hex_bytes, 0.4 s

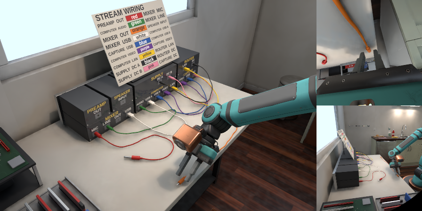R 87 651 560, -53 64 -56, 73 0 -69, 26. Camera 677, 0 56 83, 100 0 0

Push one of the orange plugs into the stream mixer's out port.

83180682B800800800C48
